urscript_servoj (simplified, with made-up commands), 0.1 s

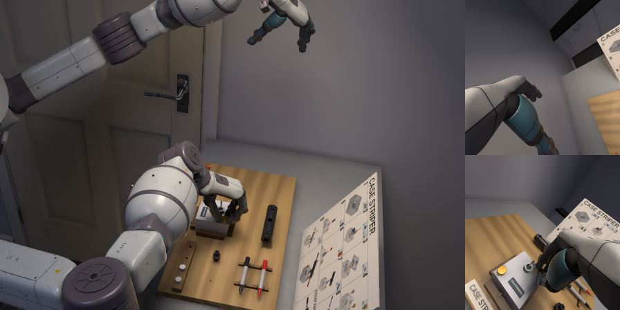R joints 141 39 -102 112 63 -73 79, 772 -58 96, 3 1 -100, 100 0 3, 7, tips 21 44 153, 34 71 154, 8 72 154. L joints 149 12 -67 38 53 -105 9, 939 194 478, -16 34 -93, -99 -4 15, 119, tips 21 14 152, 30 -130 154, 6 -130 154. Torso joints 295. Base. Camera 548 -1090 1157, 17 76 -63, 98 -17 6
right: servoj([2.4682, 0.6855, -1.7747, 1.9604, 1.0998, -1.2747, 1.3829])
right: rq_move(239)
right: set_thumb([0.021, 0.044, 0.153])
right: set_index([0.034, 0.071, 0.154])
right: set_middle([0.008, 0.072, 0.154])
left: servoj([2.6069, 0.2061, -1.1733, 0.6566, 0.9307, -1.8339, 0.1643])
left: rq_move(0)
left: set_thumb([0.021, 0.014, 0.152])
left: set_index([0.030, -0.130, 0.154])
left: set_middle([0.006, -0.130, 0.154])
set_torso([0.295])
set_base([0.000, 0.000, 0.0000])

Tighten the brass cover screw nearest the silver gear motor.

right: servoj([2.4687, 0.5725, -1.7731, 1.9133, 1.1083, -1.5699, 1.7767])
right: rq_move(255)
right: set_thumb([0.022, 0.051, 0.151])
right: set_index([0.033, 0.067, 0.153])
right: set_middle([0.008, 0.069, 0.153])
left: servoj([2.6082, 0.2050, -1.1733, 0.6544, 0.9305, -1.8335, 0.1634])
left: set_thumb([0.021, 0.013, 0.152])
set_base([0.000, 0.000, -0.0001])
